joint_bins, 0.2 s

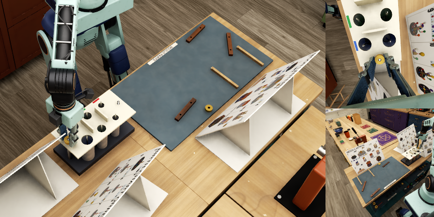R joints 41 45 3 70 -2 66 -142, 501 -389 143, 0 0 -100, 97 24 0, 27. Torso joints 406. Base. Camera 1296 -801 1539, -41 42 -81, 62 78 9

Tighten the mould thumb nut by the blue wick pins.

128 128 128 128 128 128 128 39 128 128 128 128
